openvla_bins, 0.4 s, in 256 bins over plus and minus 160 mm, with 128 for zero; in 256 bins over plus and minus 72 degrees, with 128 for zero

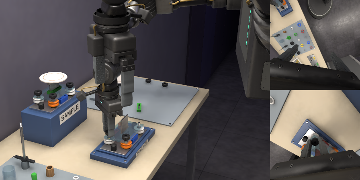R -84 131 1320, -1 91 41, -47 -37 81, 24. L -45 -4 816, -1 91 41, 49 36 -79, 110. Camera 728, 1 -91 -41

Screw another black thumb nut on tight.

128 129 129 127 212 165 36 128 128 128 128 128 128 255
